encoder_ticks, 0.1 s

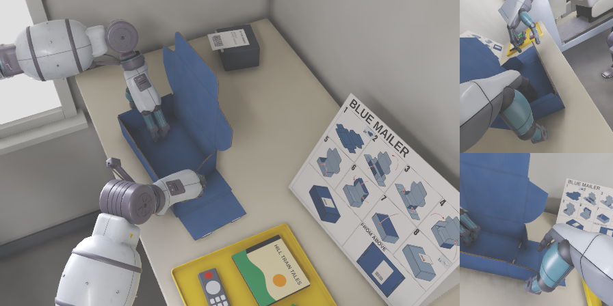R joints 24 18 -28 111 4 -71 54, 657 -46 61, 17 33 -93, 97 -24 9, 51, tips 22 9 153, 22 107 154, 9 54 93. L joints 55 34 -43 69 81 -80 -73, 731 237 26, 1 7 -100, 0 100 7, 85, tips 21 -6 153, 30 -112 154, 6 -110 154. Torso joints 553. Base. Camera 300 -715 1141, 38 50 -77, 80 -61 0
2322,2249,1727,3312,2099,1242,2667,51,22,9,153,22,107,154,9,54,93,2675,2430,1561,2832,2971,1136,1215,85,21,-6,153,30,-112,154,6,-110,154,553,0,0,2048

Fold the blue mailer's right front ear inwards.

2350,2247,1725,3253,2140,1272,2639,51,22,9,153,22,107,154,9,54,93,2681,2425,1546,2824,2949,1137,1219,88,21,-7,153,30,-106,155,5,-122,155,552,0,0,2048
